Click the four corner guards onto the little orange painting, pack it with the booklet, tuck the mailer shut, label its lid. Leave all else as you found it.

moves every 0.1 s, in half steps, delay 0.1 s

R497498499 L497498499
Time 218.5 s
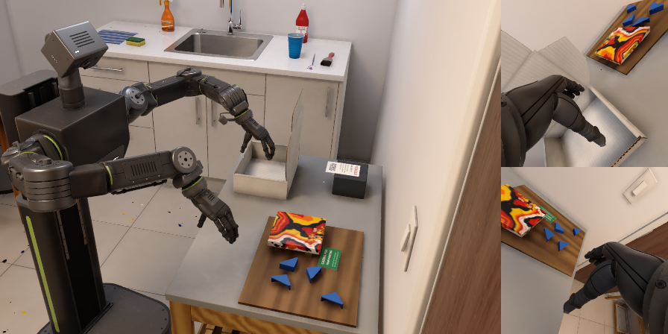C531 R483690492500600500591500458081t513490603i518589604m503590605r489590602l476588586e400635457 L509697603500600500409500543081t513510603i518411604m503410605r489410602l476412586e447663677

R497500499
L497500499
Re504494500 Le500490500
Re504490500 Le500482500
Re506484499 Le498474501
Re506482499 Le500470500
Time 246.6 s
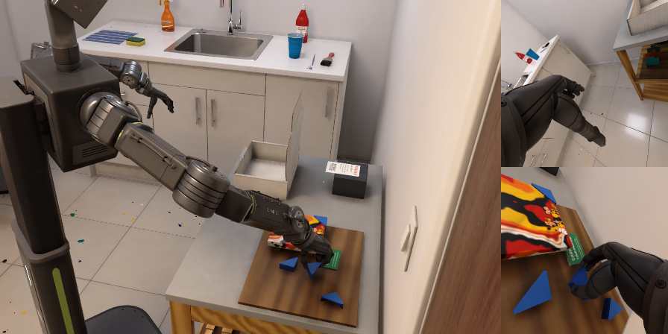C531 R547721500500600500593500536035t513515605i520562605m505564605r492534554l482534548e476634454 L418697680500600500420500441081t513510603i518411604m503410605r489410602l476412586e325637660

R450454539500458500500
R435472551500440500500
R428486559500424500500
R424494561500418500500
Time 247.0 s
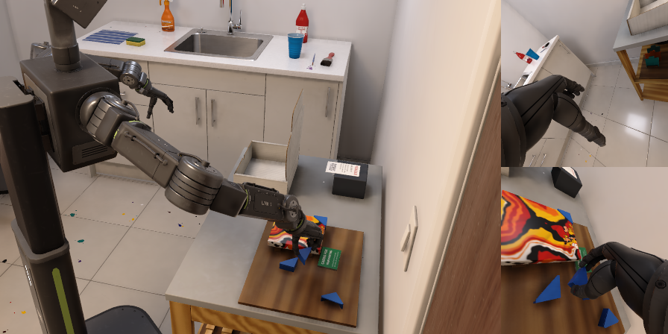C531 R540715506500600499583500556035t513515605i520562605m505564605r492534554l482534548e474631452 L417697680500600500420500441081t513510603i518411604m503410605r489410602l476412586e325637660

R423498563502414501500
R422498564502412501500
R422498564502412501500
R425498564502414501500
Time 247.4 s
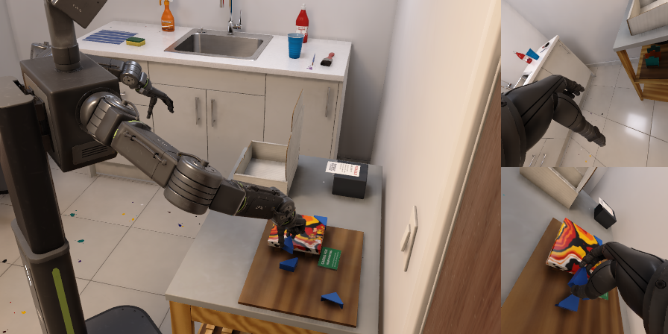C531 R527715517501600499544501590035t513515605i520562605m505564605r492534554l482534548e474631452 L417697680500600500420500441081t513510603i518411604m503410605r489410602l476412586e325637660

R433498555502426501500
R449500541502444501500
R467500527502462501500
R482500514
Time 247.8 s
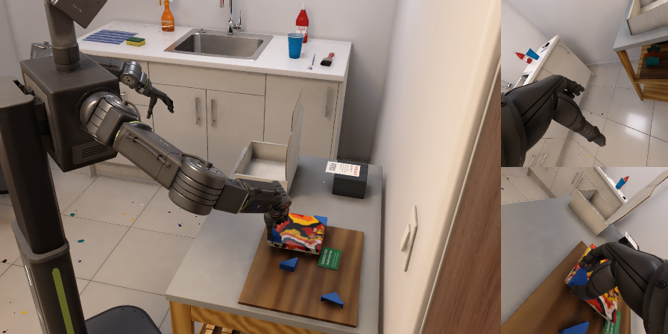C531 R518715525501600499510501599035t513515605i520562605m505564605r492534554l482534548e476633454 L417697680500600500420500441081t513510603i518411604m503410605r489410602l476412586e325637660

R489500507502490501500
hold
hold
hold
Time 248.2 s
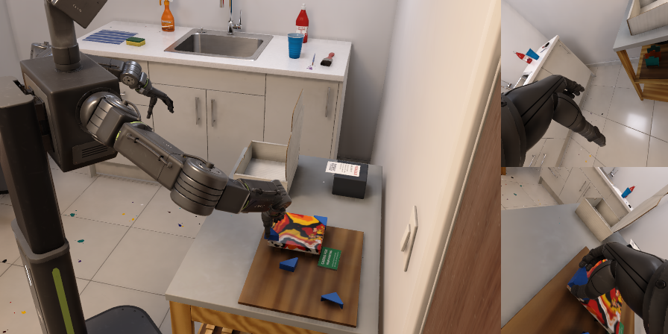C531 R516715526500600500506500600035t513515605i520562605m505564605r492534554l482534548e476633454 L417697680500600500420500441081t513510603i518411604m503410605r489410602l476412586e325637660

hold
R498502499
R497508501500504500500
R499516502500506500500
R499522502500506500500
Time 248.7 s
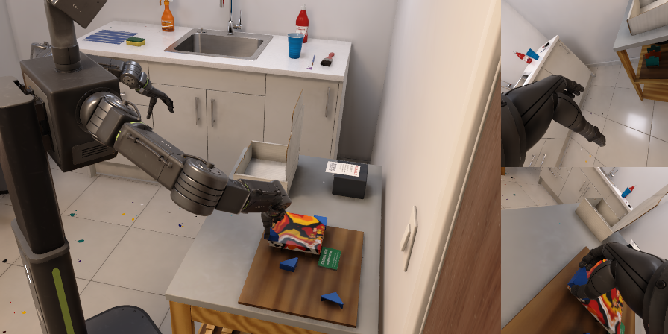C531 R516716526500600500507500600035t513515605i520562605m505564605r492534554l482534548e476634454 L417697680500600500420500441081t513510603i518411604m503410605r489410602l476412586e325637660

R501524503
R503520502
R505514503500502500500
R507506504
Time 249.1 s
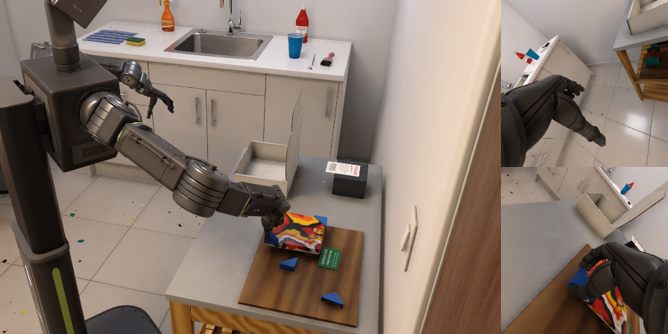C531 R517720526500600500509500600035t513515605i520562605m505564605r492534554l482534548e477635456 L417697680500600500420500441081t513510603i518411604m503410605r489410602l476412586e325637660

R507502504
Rm500499500
Rt500501500
Rt500499500i500501500m500501500
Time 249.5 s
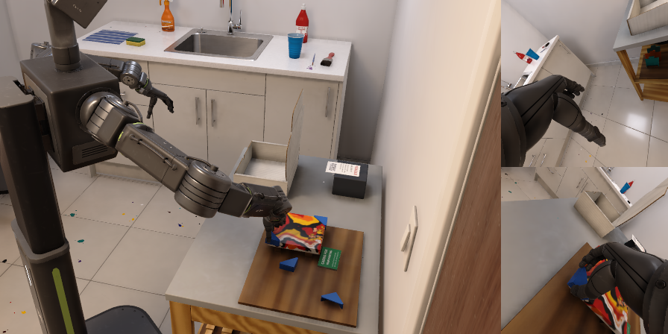C531 R518720527500600500510500600036t513515605i520562605m505564605r492534554l482534548e478636456 L417697680500600500420500441081t513510603i518411604m503410605r489410602l476412586e325637660

R500498500t500498500i500502500m500502500
Rt500498500i500503500m500503500
Rt500497500i500503500m500503500
Rt500495500i500506500m500505500
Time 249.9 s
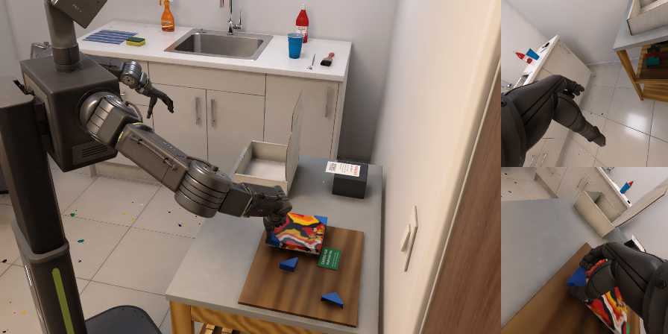C531 R518720527500600500510500600040t513512605i520565605m505566605r492534554l482534548e478636457 L417697680500600500420500441081t513510603i518411604m503410605r489410602l476412586e325637660

Rt500496500m500503500r500500501l500500501
hold
Rr500500502
hold
Rl500499501
hold
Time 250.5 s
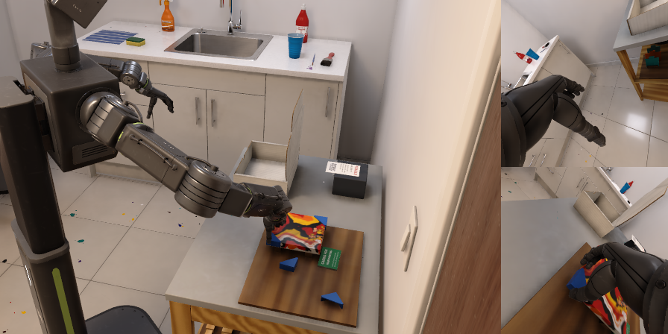C531 R518720527500600500510500600048t513508605i520569605m505569605r492534556l482533550e478636457 L417697680500600500420500441081t513510603i518411604m503410605r489410602l476412586e325637660

hold
R498494499t500497500i500503500m500503500
R500490500500504500500
R508486503500518500500t500498500
R516484505500536500500
R526488507498558499500
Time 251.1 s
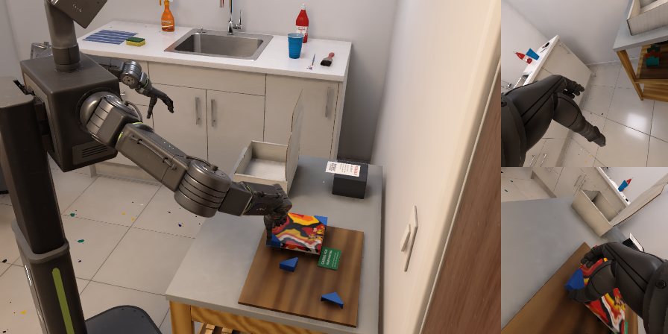C531 R519718527500600500517500598053t513506605i520572605m505572605r492534556l482533550e477635456 L417697680500600500420500441081t513510603i518411604m503410605r489410602l476412586e325637660

R534492510500574500500
R539496513501580498500
R536500513503578499500
R530506512502562497500
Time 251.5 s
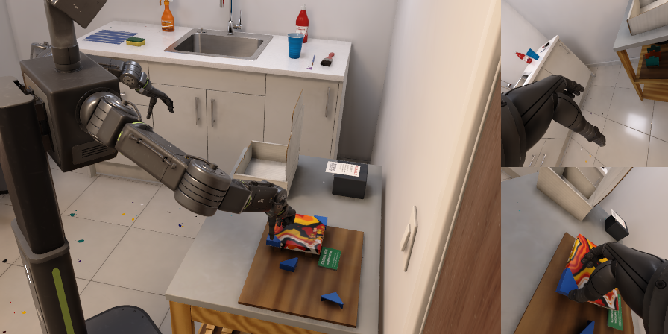C531 R525718529499600499555502583053t513506605i520572605m505572605r492534556l482533550e478635457 L417697680500600500420500441081t513510603i518411604m503410605r489410602l476412586e325637660

R521514508502542497500
R511520505502524497500
R504522500501510498500
R501520498
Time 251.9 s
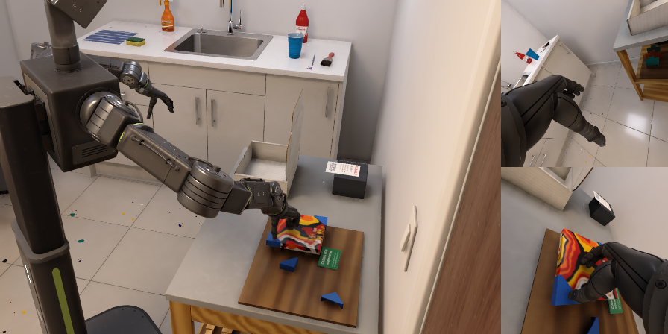C531 R528720530500600500570500572055t512505605i520572605m505572605r492534556l482533550e479638458 L417697680500600500420500441081t513510603i518411604m503410605r489410602l476412586e325637660

R499522497
hold
R500520496
Rt501503500m501501500
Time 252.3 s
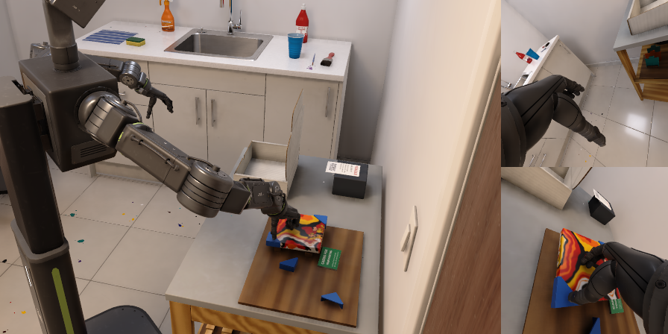C531 R528720531499600499570501572056t512504604i520572605m505572605r492534556l482533550e479638459 L417697680500600500420500441081t513510603i518411604m503410605r489410602l476412586e325637660

Rt501504500
Rm501502501
Rt501505501
R501510491t502505501
R503496488t502505501
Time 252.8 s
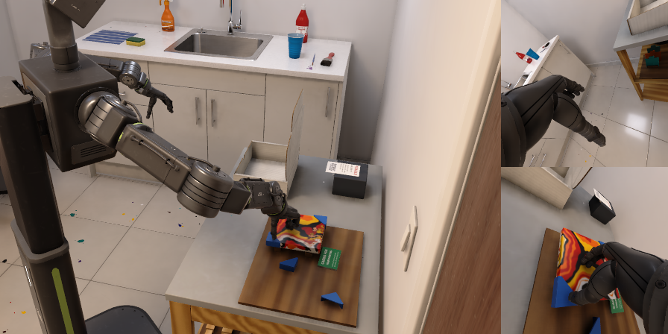C531 R528720530499600499570501572055t512504604i520572605m505572605r492534556l482533550e479638459 L417697680500600500420500441081t513510603i518411604m503410605r489410602l476412586e325637660

R507482469502496497500t502505501
R515466446502490497500
R519464417501480498500t500501500m500499499
R522474396502470501500t499498500
